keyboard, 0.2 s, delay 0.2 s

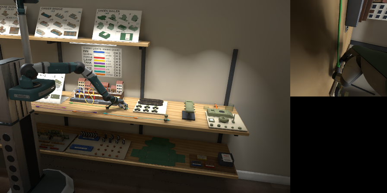R -129 819 1870, 78 59 -18, 20 3 98, 1, tips 18 35 106, 18 58 107, 7 44 64. Base. Camera 822, 1 35 94, 100 -4 0

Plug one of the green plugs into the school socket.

> d2 r26 s6 i3 e2 j2 x1 thumb -1 -3 1 index -1 4 2
